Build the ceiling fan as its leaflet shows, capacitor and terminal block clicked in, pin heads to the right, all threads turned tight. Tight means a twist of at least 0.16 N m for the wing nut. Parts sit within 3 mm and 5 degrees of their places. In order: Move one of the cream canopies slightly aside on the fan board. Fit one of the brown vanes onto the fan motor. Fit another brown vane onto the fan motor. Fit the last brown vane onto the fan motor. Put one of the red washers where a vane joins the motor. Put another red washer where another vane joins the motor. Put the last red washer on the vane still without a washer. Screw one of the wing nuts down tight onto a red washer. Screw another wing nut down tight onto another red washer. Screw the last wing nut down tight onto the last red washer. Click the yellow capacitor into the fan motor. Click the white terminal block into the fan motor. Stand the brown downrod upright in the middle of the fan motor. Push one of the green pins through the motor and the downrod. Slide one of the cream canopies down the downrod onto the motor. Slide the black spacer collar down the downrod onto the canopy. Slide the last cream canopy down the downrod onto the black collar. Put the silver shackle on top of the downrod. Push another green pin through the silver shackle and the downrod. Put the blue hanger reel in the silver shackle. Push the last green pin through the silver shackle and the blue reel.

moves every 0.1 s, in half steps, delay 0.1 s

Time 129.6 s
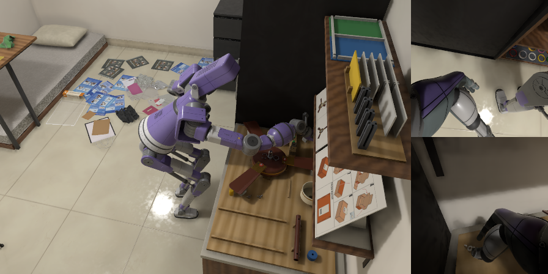C545 R659838581539579548577500436009t515529625i515563625m506544575r490540566e553807540 L481937688442561445435425486096t515512623i521394624m504394625r487393622e438840708

R509508509
R517516518500502500500
R520520527
R521518525
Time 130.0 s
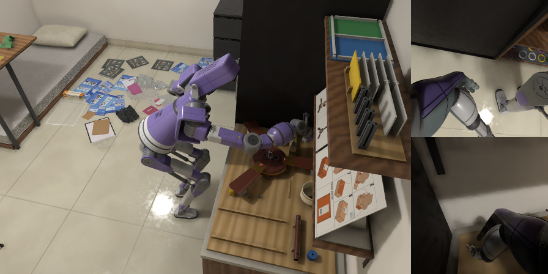C545 R660840583539579548577500436009t515529625i515563625m506544575r490540566e554807544 L481937688442561446435425486096t515512623i521394624m504394625r487393622e438840708

R517514518
R514512517
R509508509
hold
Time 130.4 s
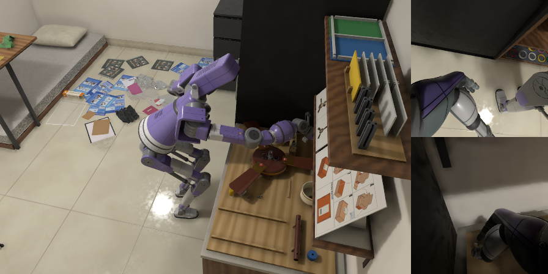C545 R664843587540579547576500436009t515529625i515563625m506544575r490540566e555807553 L481937688442561446435425486096t515512623i521394624m504394625r487393622e438840708

hold
hold
Rt500506500i501495500
hold
Rt500506500i501494500
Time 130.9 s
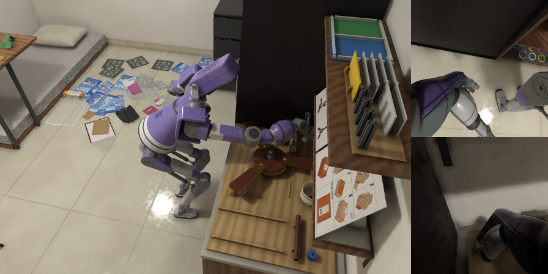C545 R664844588540579547576500435008t515530625i515563626m506544575r490540566e555807554 L481937688442561445435425486096t515512623i521394624m504394625r487393622e438840708

Rt500505500i500495500
Rt500505500i500495500
Rt500505500i501494500
Rt500505500
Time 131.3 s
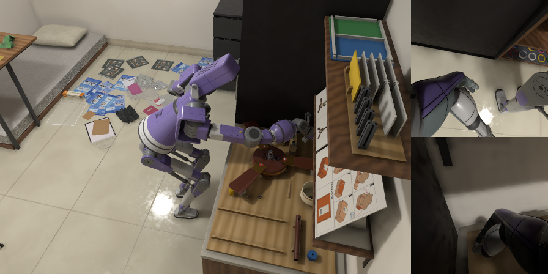C545 R664844588540579547576500435000t515538625i516556626m506544574r490540566e555807554 L481937688442561445435425486096t515512623i521394624m504394625r487393622e438840708

Rt500503498i501496498r500500499
Rt500508497i501492497m501500497r500500497
Rt501509496i501491496
Rm500500497r500500497
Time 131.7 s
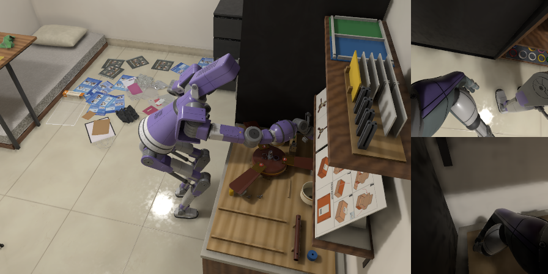C545 R664844588540579547576500435000t515539624i517553626m506544574r490540565e555807554 L481937688442561445435425486096t515512623i521394624m504394625r487393622e438840708

Rm500500497r500500497
Rm500500497r500500497
Rm500500497r500500497
hold
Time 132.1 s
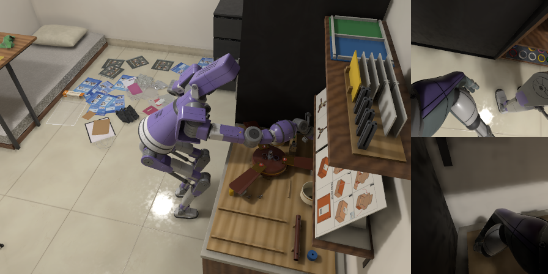C545 R664844588540579547576500435000t515540624i516553625m506544569r490540561e555807554 L481937688442561445435425486096t515512623i521394624m504394625r487393622e438840708

R496488498m500500497r500501497
R492468493
R479452480500496500500
R455446462500490500500m500500497r500501498
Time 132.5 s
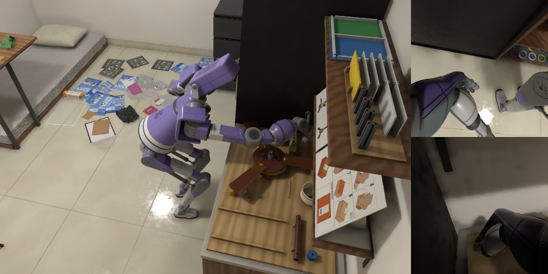C545 R663839587540579547577500436000t515540624i516553625m506544566r490541558e555806552 L481937688442561445435425486096t515512623i521394624m504394625r487393622e438840708

R434446446500484500500e467492377
R422450439500480500500e454486375
R414456437502478501500m500501499r500501499
R414460437502478501500
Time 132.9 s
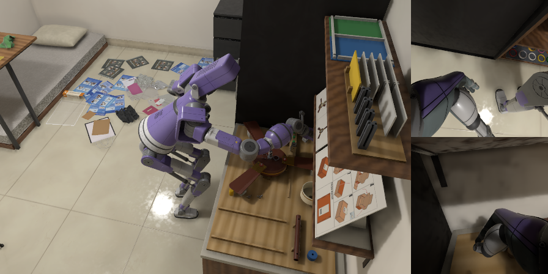C545 R649828575535579551583499445000t515540624i516553625m506544564r490542556e549804528 L481937688442561445435425486096t515512623i521394624m504394625r487393622e438840708

R413468434501478503500
R411472433501476503500
R413478434502476501500
R418484437502478501500
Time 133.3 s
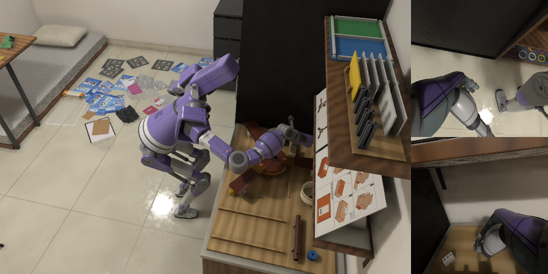C545 R630821561526578557591500459000t515540624i516553625m506545563r490543555e534803507 L481937688442561445435425486096t515512623i521394624m504394625r487393622e438840708

R431492447502482501500
R445496459502484501500e444484461
R447500460501486503500
R444500456502486501500
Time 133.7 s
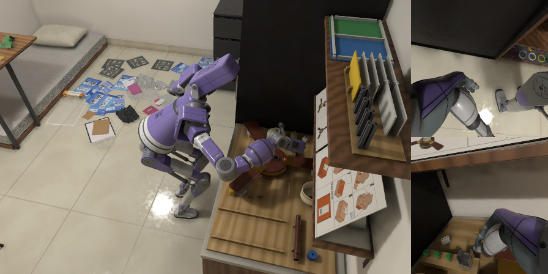C545 R615820550518578560596500471000t515540624i516553625m506545563r490543555e519801495 L481937688442561445435425486096t515512623i521394624m504394625r487393622e438840708

R444504456502484501500
R450504462500486500500
R458506468499488502500
R464506474499490502500
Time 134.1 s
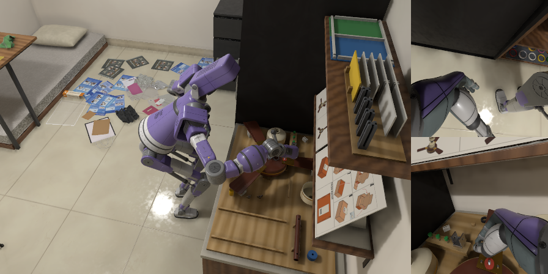C545 R604821541512578562598500480000t515540624i516553625m506545563r490543555e507799488 L481937688442561445435425486096t515512623i521394624m504394625r487393622e438840708

R474504481502494501500
hold
hold
R502502501
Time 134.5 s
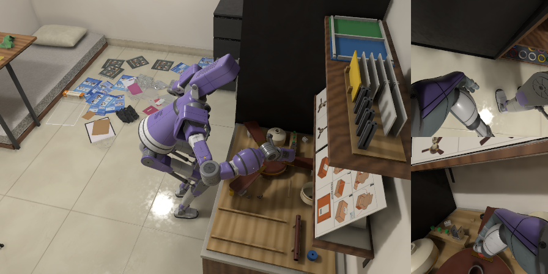C545 R599821538509578562599501484000t515540624i516553625m506545563r490543555e501798486 L481937688442561445435425486096t515512623i521394624m504394625r487393622e438840708

hold
R502500508493500501500
R505498521482498504500t502508497
R508496536472498505500
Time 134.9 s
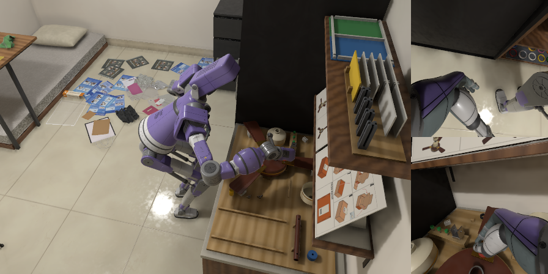C545 R600821539509580559599501484000t515540624i516553625m506545563r490543555e502798487 L481937688442561446435425486096t515512623i521394624m504394625r487393622e438840708

R510494544465500506500
R511494542465502506500
R510494535470500504500
R505496523480500503500
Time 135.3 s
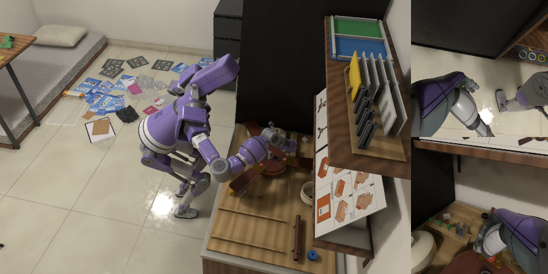C545 R601821547505592539599501484000t516540624i516553625m506545563r490543555e513798491 L481937688442561446435425486096t515512623i521394624m504394625r487393622e438840708

R501498510490500501500
hold
hold
R499502493507490499500
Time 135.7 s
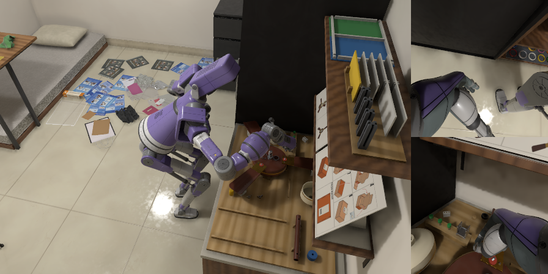C545 R602820549504595532599501484000t516540624i516553625m506545563r490543555e518798494 L481937688442561446435425486096t515512623i521394624m504394625r487393622e438840708

R496504486514480499500
R496504482517474498500
R496502482517472498500
R496502482518474501500
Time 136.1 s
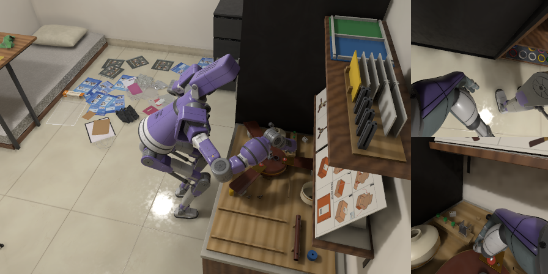C545 R601821546499591541600501499000t516540624i516553625m506545563r490543555e514799492 L481937688442561445435425486096t515512623i521394624m504394625r487393622e438840708

R497504480517474502500
R497502480520472502500e502502501
R496504482520470502500
R497502480519470503500
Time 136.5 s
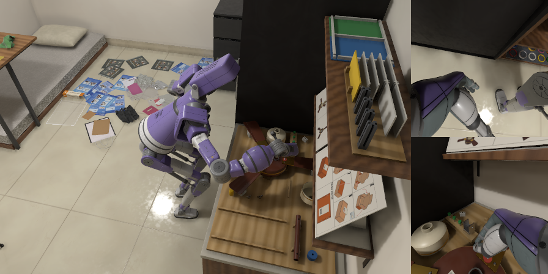C545 R600821543489584552598501520000t516540624i516553625m506545563r490543555e513800491 L481937688442561445435425486096t515512623i521394624m504394625r487393622e438840708

R498504483516472504500
R499502486513476505500
R499502490511482504500
R500502496508490502500
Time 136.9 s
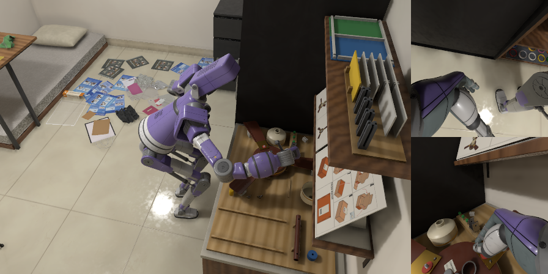C545 R599822540475577558592501538000t516540624i516553625m506545563r490543555e517802494 L481937688442561445435425486096t515512623i521394624m504394625r487393622e438840708

R498502499502496501500
hold
hold
R501508498
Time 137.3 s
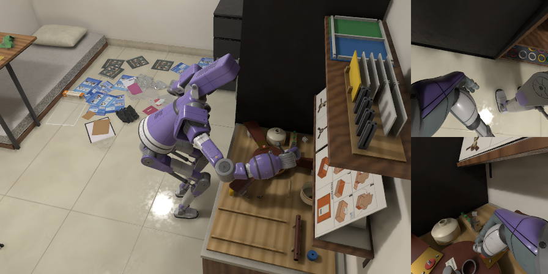C545 R599822539473576559591500541000t516540624i516553625m506545563r490543555e519803495 L481937688442561445435425486096t515512623i521394624m504394625r487393622e438840708

R502514496
R501514498499500502500
R500512500
R500510500
